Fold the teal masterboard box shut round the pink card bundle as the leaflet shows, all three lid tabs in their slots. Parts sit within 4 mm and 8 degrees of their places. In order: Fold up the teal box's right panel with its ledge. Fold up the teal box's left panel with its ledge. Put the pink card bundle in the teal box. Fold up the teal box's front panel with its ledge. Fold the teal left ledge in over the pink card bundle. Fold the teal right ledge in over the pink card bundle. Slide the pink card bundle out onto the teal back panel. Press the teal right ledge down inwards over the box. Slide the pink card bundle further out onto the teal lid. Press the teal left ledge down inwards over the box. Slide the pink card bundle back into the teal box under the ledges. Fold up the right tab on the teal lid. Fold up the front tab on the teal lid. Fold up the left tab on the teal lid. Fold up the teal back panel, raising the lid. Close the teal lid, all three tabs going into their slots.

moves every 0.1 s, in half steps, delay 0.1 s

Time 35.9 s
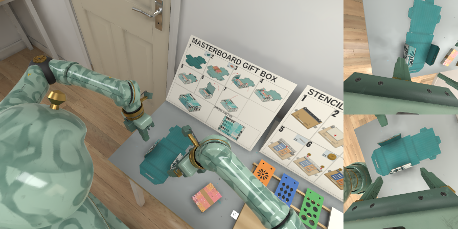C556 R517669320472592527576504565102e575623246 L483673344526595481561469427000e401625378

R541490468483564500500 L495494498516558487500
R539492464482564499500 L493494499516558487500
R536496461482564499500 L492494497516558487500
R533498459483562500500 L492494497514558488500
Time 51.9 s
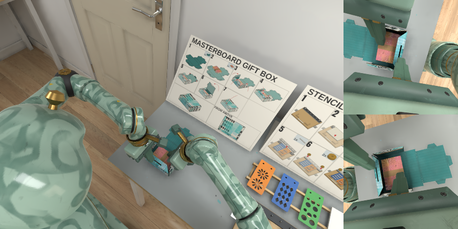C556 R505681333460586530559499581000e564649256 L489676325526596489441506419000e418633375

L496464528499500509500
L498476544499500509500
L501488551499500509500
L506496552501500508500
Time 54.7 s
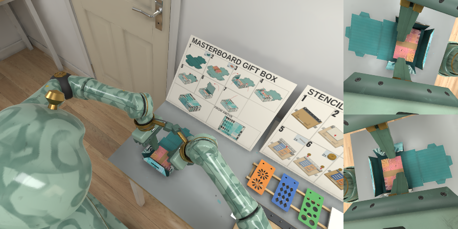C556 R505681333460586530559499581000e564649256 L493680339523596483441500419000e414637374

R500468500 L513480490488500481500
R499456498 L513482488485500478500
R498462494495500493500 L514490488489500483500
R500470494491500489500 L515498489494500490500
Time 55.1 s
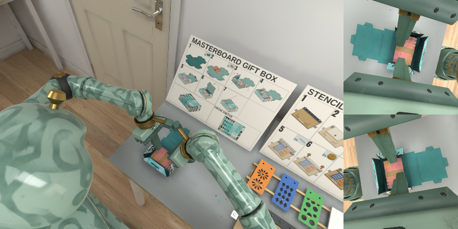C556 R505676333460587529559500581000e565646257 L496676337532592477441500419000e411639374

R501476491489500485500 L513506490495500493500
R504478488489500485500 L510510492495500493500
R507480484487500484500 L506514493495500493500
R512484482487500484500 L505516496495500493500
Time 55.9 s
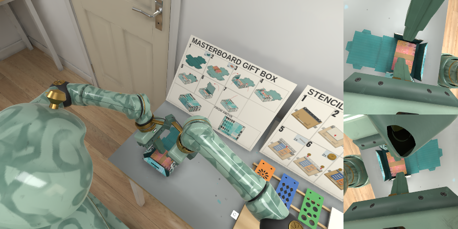C556 R509669327480597516559499581000e567629265 L499681335540587471441500419000e409646372

R508512493 L500510500
R503504497498500496500
L500508500
hold
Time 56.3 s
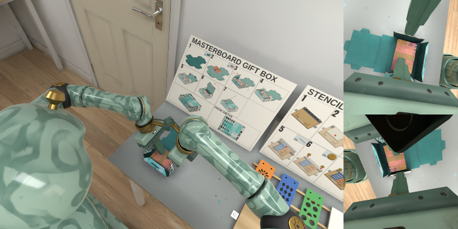C556 R511671325486598511559500580000e567627266 L499682335541586470441500419000e409647371

R498502501499500498500
R499510503496500495500 L500512500
R497518503494500491500 L500514500
R493524505494502491500
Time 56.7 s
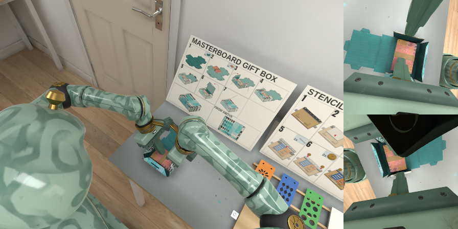C556 R511672325488599510559500581000e566627267 L499682335541586470441500419000e409647371

R490528508496502495500e486518519
R490530508
R492528507502500504500
R495522504505500507500
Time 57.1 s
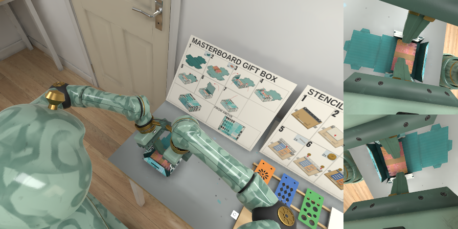C556 R509678327492599507560500580000e563631271 L499682335541586470441500419000e409647371

R499516503508500510500
R506510498507498508500
R510506494505500507500
R507506495502500506500
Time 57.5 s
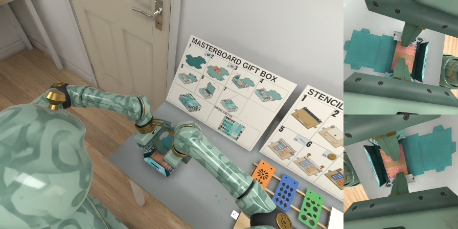C556 R509681327486598511560499580000e564635268 L499682335541586470441500419000e409647371

R498506501502500504500
hold
hold
hold
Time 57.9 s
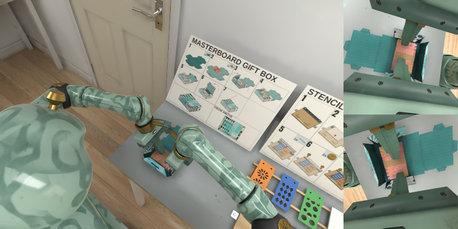C556 R509682327484598512560500580000e565637265 L499682335541586470441500419000e409647371

hold
hold
R503500501
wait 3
R495498504503500503500
R490494508505500507500
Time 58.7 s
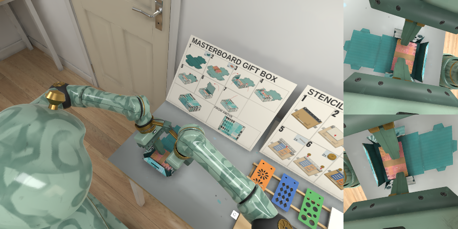C556 R509682327484598512560500580000e565637265 L499682335541586470441500419000e409647371

R489488509510500513500
R489482509511500517500
R490474508511500517500
R493468505508504514500
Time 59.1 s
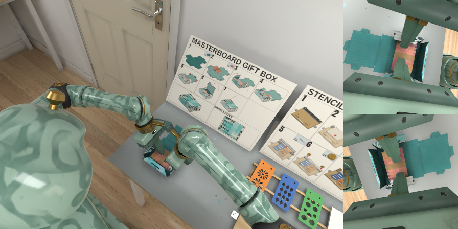C556 R507679328476595518560500580000e566639263 L499682335541586470441500419000e409647371

R502472499499524509500
R510476494490544506500
R517482489483556507500
R521484487481558508500
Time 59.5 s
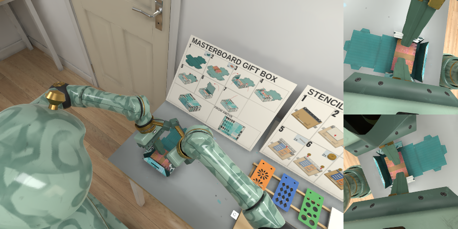C556 R507673328473593523572504569000e567636261 L499682335541586470441500419000e409647371

R524492486483558507500e510478487
R524496484483558507500
R525502481483560507500
R524504484481558508500
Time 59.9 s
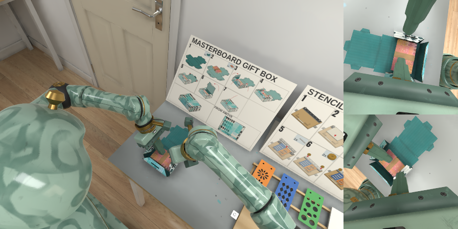C556 R512671325477595522594515532000e570631258 L499682335541586470441500419000e408647371

R526506483481558508500
R524508484483558505500
R518514486483558505500
R511520491483558507500
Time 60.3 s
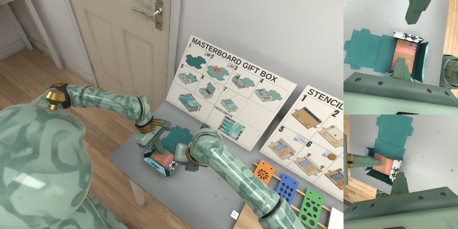C556 R517672321482597518597521487000e572626255 L499682335541586470441500419000e408647371

R507526495483558507500
R502524499483554507500
R498516501489534505500
R498506501496514502500
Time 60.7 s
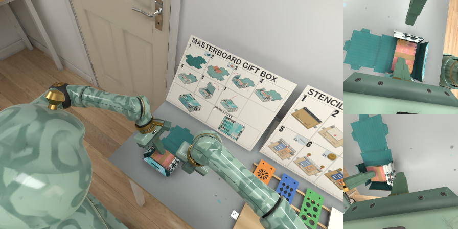C556 R518678320484598513580521444000e572625256 L499682335541586470441500419000e408647371

hold
hold
L500502500
L502490499502500504540
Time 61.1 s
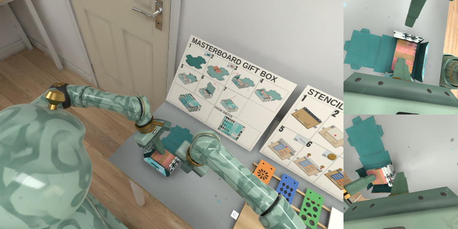C556 R518678320484598513578520441000e572625256 L499682335541586470441500419000e409647371

L506490493508500510540
L510496487514500518540
L510502483515500520527
L507504484511500517500
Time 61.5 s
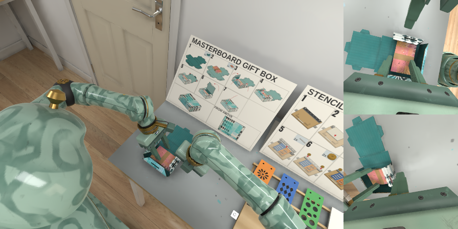C556 R518678320484598513578520441000e572625256 L500681333535590475441500419046e414643372

L500502489
L497500493503500503500
L496508495
L498514496e498518494
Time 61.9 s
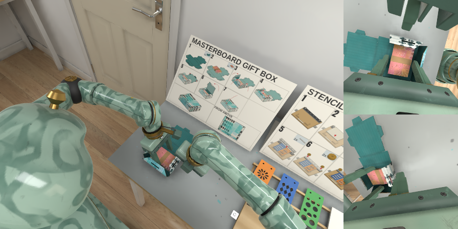C556 R518678320484598513578520441000e572625256 L501682331528594480441500419064e421640372

L499516498
L499514498
L499510498
hold
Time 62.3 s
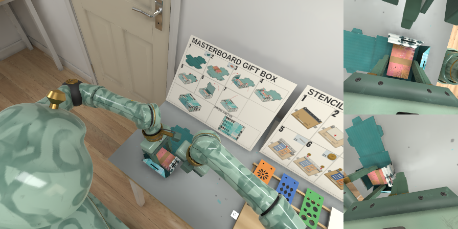C556 R518678320484598513578520441000e572625256 L501684331528594480441500419064e420643371

hold
L499500498500500500481
hold
hold
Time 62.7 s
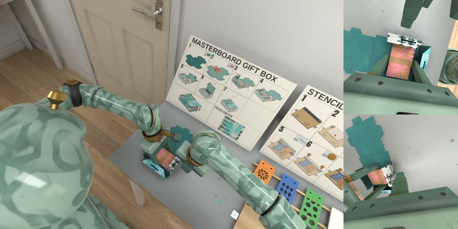C556 R518678320484598513578520441000e572625256 L501685331528594480441500419057e420643371

hold
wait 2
L502496506
L508492514
L519492527
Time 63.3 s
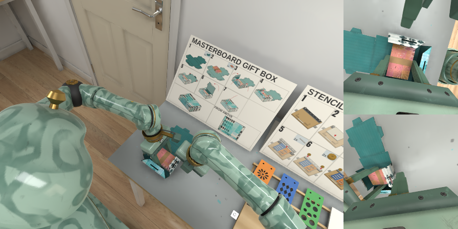C556 R518678320484598513578520441000e572625256 L501685331528594480441500419057e420643371

L528494538
L537494550
L542494556
L544496560
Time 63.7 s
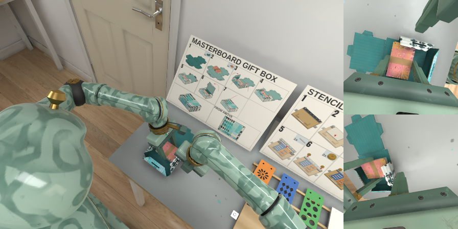C556 R518678320484598513578520441000e572625256 L507684339527594480441500419057e423641371

L541498559501500497500
L536500552
L529502540
L516504524
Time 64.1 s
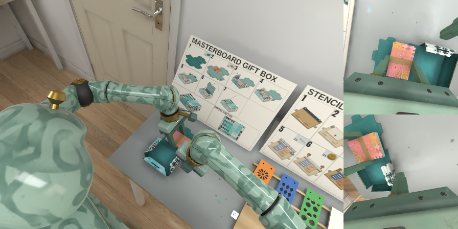C556 R518678320484598513578520441000e572625256 L516684352527594479441500419057e430640369

L506508510
L501510502
L500508500
L499506498
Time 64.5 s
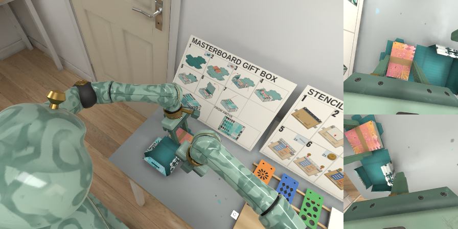C556 R518678320484598513578520441000e572625256 L518685354528594480441500419057e431640368

hold
hold
R493508503502500504500 L499510498
R487518505505500507500 L499514498
R486518508507500508500
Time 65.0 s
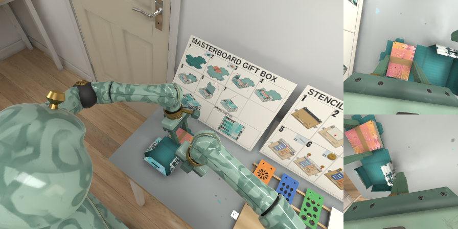C556 R518679320483598513578521441000e572626256 L518685354528594480441500419057e431640368

R487510510509500511500
R482506514513500516500
R477506518515500520500
R473510519516500524500
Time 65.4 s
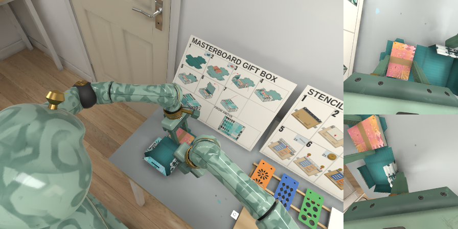C556 R514682323473594521575534444000e571633253 L518685354528594480441500419057e431641368

R475512519518500523500
R481512516513500516500
R486508512508500510500e494528491
R490506508504500505500
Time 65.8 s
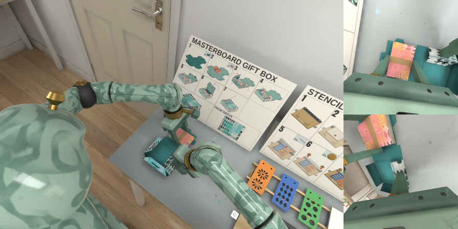C556 R509684326461587529570548448000e571638250 L518685354528594480441500419057e431641368

R493506505
R494504502501500502500
hold
hold
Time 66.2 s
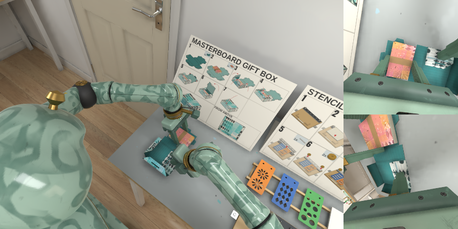C556 R508684327459586531569551449000e570641250 L518685354528594480441500419057e431641368

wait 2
R499500498
R507492495496500495500
R514484488492500490500
R527472481487500484500
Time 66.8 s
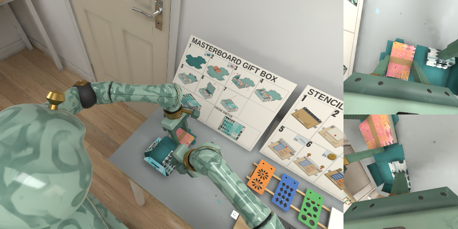C556 R509683327461587530570549448000e570640250 L518685354528594480441500419057e431641368

R531464476483500479510
R520458481478500472500
R504456490473500466523
R496468502472500462500
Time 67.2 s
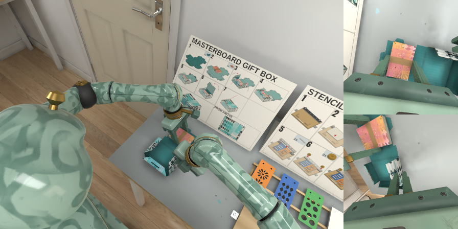C556 R514676322477596518576529443022e572630254 L518685354528594480441500419057e431641368

R490482508475500465500
R492494507481500473500
R495500504487500484500
R499502503494500491500
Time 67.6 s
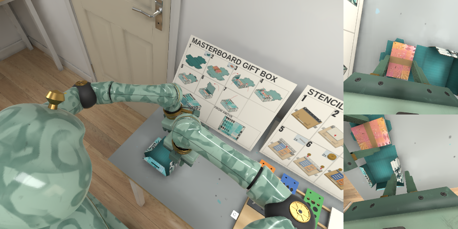C556 R512673323499600501580501440023e564615272 L518685354528594480441500419057e431641368

hold
hold
hold
R498508501 L499516498
R498518501
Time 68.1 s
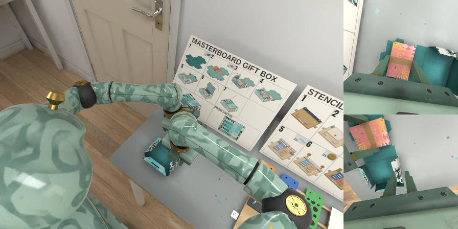C556 R512674323501600500580500440023e564615273 L518685354528594480441501419057e431641368

R497522503
R495522504
R497520503
R499518503500500500497
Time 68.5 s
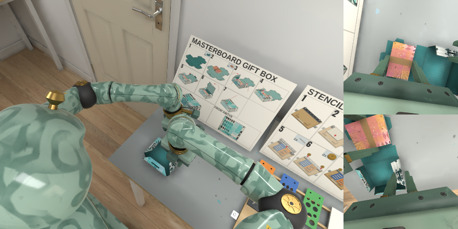C556 R511678324501600500580500440023e563617274 L518685354528594480441500419057e431641368

R498516501
R498516501
R500514500
R504514498
